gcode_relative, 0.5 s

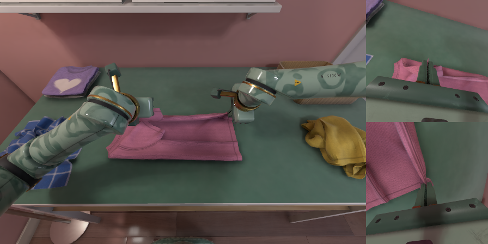R 539 -173 51, 42 0 -91, 91 0 42, 3. L 514 132 119, 75 1 -67, 1 -100 0, 4. Base. Head 0 52. Camera 180 0 456, 62 0 -78, 0 -100 0

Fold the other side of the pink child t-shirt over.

T1 G91 G1 X-15.6 Y0.1 Z-8.3 A0.1 B-6.5 C0.1 S5.1
T2 G91 G1 X-50.3 Y0.1 Z-24.1 A0.4 B-8.3 C-0.2 S1.5
